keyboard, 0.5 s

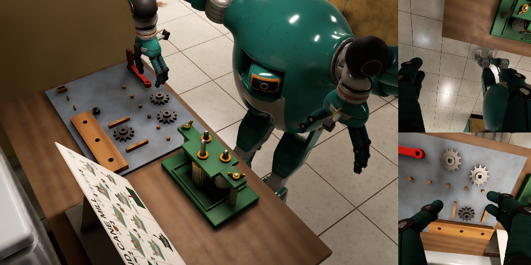R -140 751 958, 0 100 -1, 74 0 -67, 69, tips 0 -44 145, 12 43 146, -12 43 146. L 300 622 556, 0 100 0, -70 0 71, 126, tips 0 75 145, 12 -74 147, -12 -74 147. Base. Camera 928, 1 73 69, 100 -2 0

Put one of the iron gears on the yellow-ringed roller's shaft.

R> a31 f14 w42 e8
